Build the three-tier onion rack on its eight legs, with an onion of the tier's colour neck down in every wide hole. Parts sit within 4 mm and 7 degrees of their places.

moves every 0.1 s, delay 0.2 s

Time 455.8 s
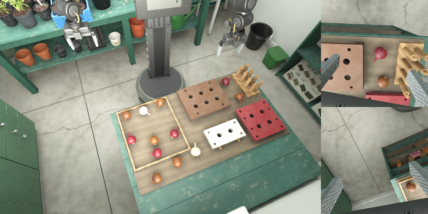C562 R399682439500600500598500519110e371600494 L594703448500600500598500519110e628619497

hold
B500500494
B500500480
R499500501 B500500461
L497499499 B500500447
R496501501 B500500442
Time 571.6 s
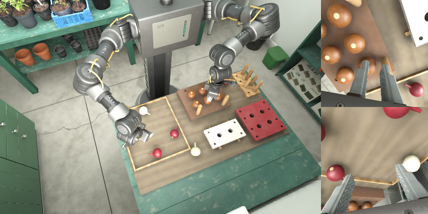C562 R478735344525586544413500550068e426651363 L565720385500600500469500405020e606630424

L550500533500518500500e544497536
L551500532501518500500e541498538
L551500532501519500500e539501540
L551500532501519500500e536501543
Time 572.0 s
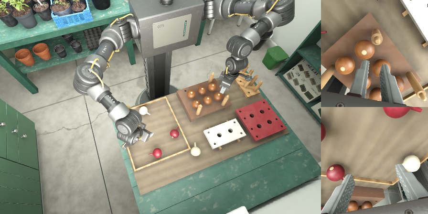C562 R479735344525586544413500550068e426651363 L585720398500600499447499415020e624629437

L550500532500518500500
L550500533500518500500
L550500533500518499500
L551502532500519499500
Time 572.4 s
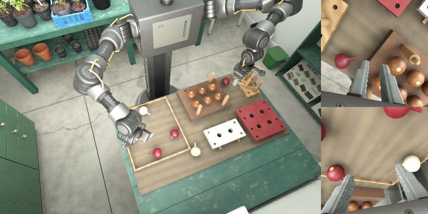C562 R479735344525586544413500550068e426651363 L605720410499600500427499432020e639629454

L549506531500518500500e522511544
L543511527501516500500
L536515523501513499500
L526514517500510499500
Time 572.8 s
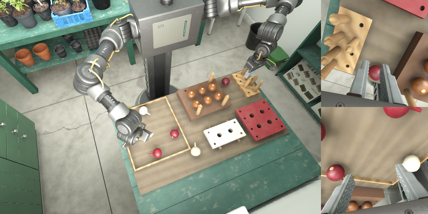C562 R479735344525586544413500550068e426651363 L625722423499600500412499452020e651633473

L516509510500506500500
L507504505500503500500
hold
hold
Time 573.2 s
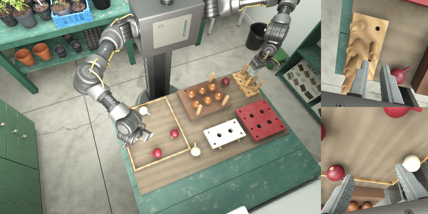C562 R479735344525586544413500550068e426651363 L635726429499600500407499463020e655638483

hold
hold
L500507499
L500514499
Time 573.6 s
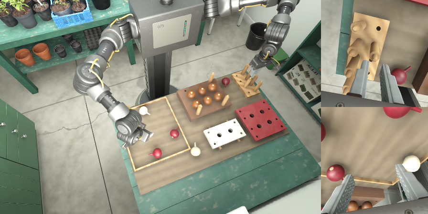C562 R478735344525586544413500550068e426651363 L635726429500600500407500463020e655639483

L500519499
L500520499
L500517499
L500514500
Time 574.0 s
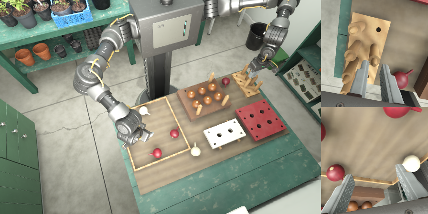C562 R479735344525586544413500550068e426651363 L635732429500600500407500463020e656641482

L500509501
L500506501
hold
L500501500500500499500
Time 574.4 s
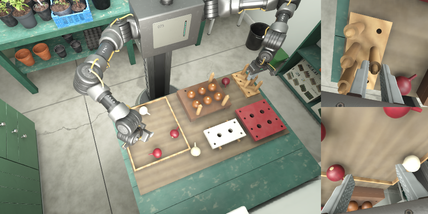C562 R479735344525586544413500550068e426651363 L635737429500600500407500463020e657644481

hold
L499500500500500500481
hold
L500500500
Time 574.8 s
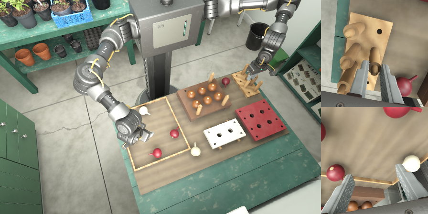C562 R479735344525586544413500550068e426651363 L635738429501600500407501463020e656644480

hold
hold
hold
L500497500e498495499
L500493500
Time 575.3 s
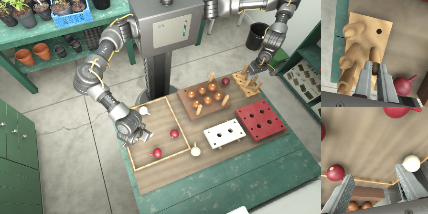C562 R479735344525586544413500550068e426651363 L635738429500600500407500463011e657645480

L500485500
L499476500
L496466500
L490457499
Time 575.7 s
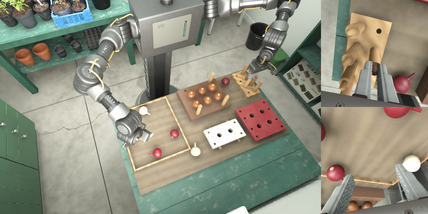C562 R479735344525586544413500550068e426651363 L635735429500600500407500463011e656642481

L480454498
L469458496e486470493
L459467495e483470485
L450476493e480473477
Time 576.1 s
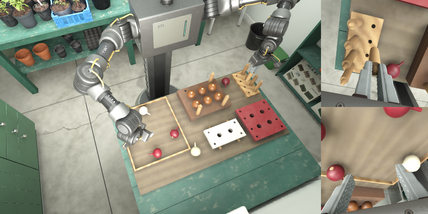C562 R479735344525586544413500550068e427651363 L629717428500600500407500463011e654635483

L445486493e479478472
L444494493
L444499493
L444500493
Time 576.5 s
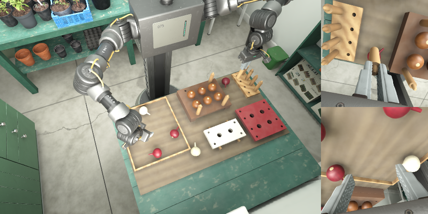C562 R478735344525586544413500550068e426651363 L610709425501600500407501463011e646624475

L444501492
L443500492e465486461
L443501493e461486462
L444500493
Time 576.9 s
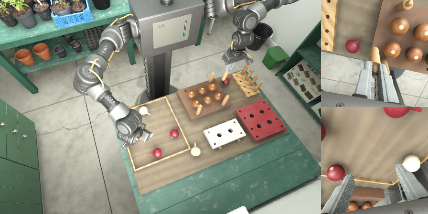C562 R479735344525586544413500550068e426651363 L588709422501600500407501463011e636619460

L443502493
L444504493
L445511493
L445519493e449507462
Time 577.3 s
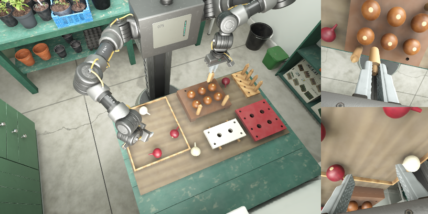C562 R478735344525586544413500550068e426651363 L566709420500600500407501463011e620614444

L449526493e450512464
L456528494
L466525495
L478518497
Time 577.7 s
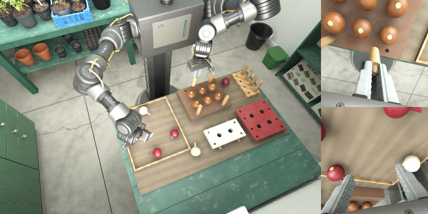C562 R478735344525586544413500550068e426651363 L544717417500600501407501463011e600616429

L489510499
L496504500
hold
L500500500
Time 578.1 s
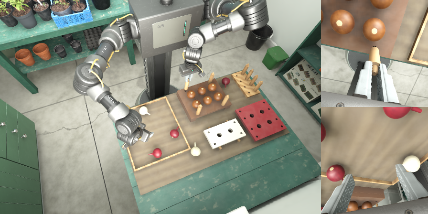C562 R478735344525586544413500550068e426651363 L536724416500600500407500463011e590622422

hold
L500501500
L500503501
L501506501
L501508501499500500500
L500509501
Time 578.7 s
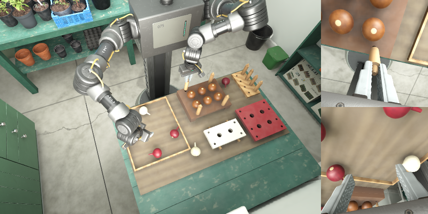C562 R478735344525586544413500550068e426651363 L536724416500600500407500463011e589623421

L500510500
L500512500
L500514500
L501515500
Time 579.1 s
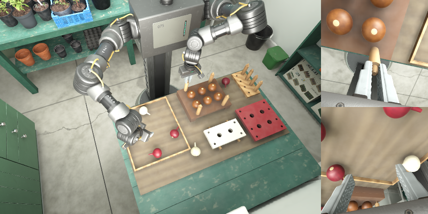C562 R479735344525586544413500550068e426651363 L536727416500600499407500463011e589625420

L501513500
hold
L500510500
hold
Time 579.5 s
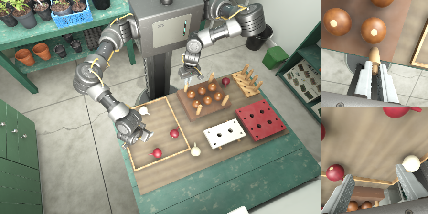C562 R478735344525586544413500550068e426651363 L536730416500600499407500463011e588627418

hold
L501505500
L501501500500501500510
L501500500500501500509
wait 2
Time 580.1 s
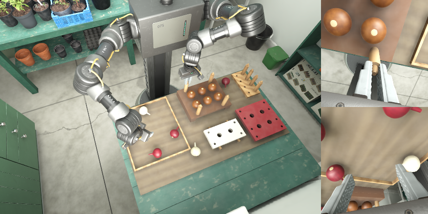C562 R478735344525586544413500550068e426651363 L536730416500600499407500463012e588627419

L500499500
L500496500
L500491500
L501483500
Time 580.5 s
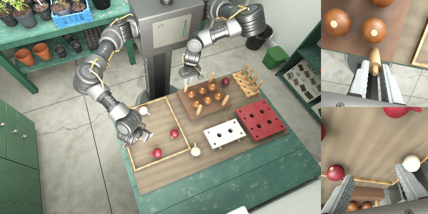C562 R478735344525586544413500550068e426651363 L536730416500600499407500464019e589627419

L503477499
L507478497500501500500
L514485495501503500500e512487512
L522493491501505500500e518493511
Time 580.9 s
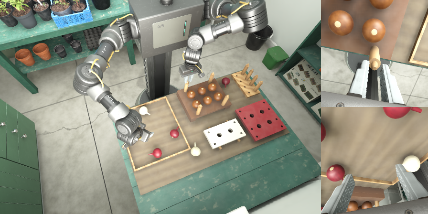C562 R478735344525586544413500550068e426651363 L537725415500600499407500464019e590623421

L530497487500506500500e525499510
L535500485500507500500e529503510
L538500485500507500540
L539500484500508500540
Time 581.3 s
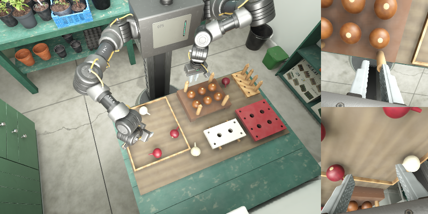C562 R478735344525586544413500550068e426651363 L544720412500600500405500469019e597620426

L538500484500508500540
L538501484500508499540
L538500484500508499540
L538500484500508500534
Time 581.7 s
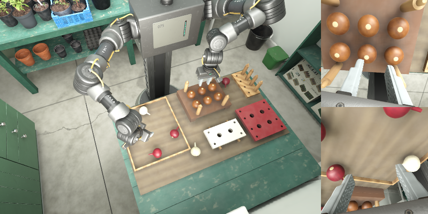C562 R479735344525586544413500550068e426651363 L560720406500600500402500480043e609621431

L539500484499508500500
L538500484499508500500
L538500484500508500500e513501510
L538500484500508500500
